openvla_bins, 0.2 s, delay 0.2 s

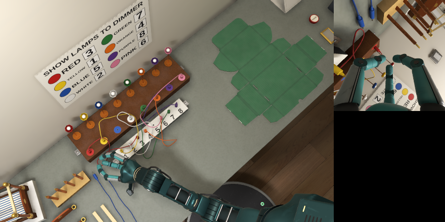R -241 196 1317, -93 -23 30, -26 -17 -95, 20, tips 0 -19 152, 16 9 152, -16 9 153. Base. Camera 2211, 0 -30 -96

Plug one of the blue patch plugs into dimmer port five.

129 136 130 90 123 163 35 128 128 128 128 128 128 128 128 128 128 128 128
